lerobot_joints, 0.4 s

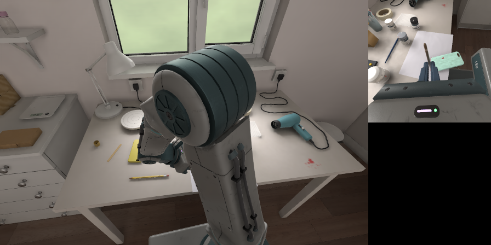R joints -40 15 -8 138 -51 62 -30, 366 9 871, 14 -74 -65, -98 -19 0, 5. Torso joints 402. Base. Head -11 42. Camera 5 134 1420, 72 -14 -67, -20 -98 0
{"j1.pos": -39.6, "j2.pos": 14.6, "j3.pos": -7.7, "j4.pos": 138.2, "j5.pos": -50.7, "j6.pos": 61.6, "j7.pos": -30.2, "grip.pos": 5, "t1.pos": 402.1, "forward.pos": 0.0, "left.pos": 0.0, "turn_left.pos": 0.0, "pan.pos": -11.3, "tilt.pos": 42.4}

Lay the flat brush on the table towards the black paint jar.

{"j1.pos": -29.6, "j2.pos": 3.1, "j3.pos": -12.8, "j4.pos": 140.6, "j5.pos": -45.0, "j6.pos": 52.2, "j7.pos": -48.6, "grip.pos": 0, "t1.pos": 402.1, "forward.pos": -0.1, "left.pos": 0.0, "turn_left.pos": 0.0, "pan.pos": -11.3, "tilt.pos": 42.4}
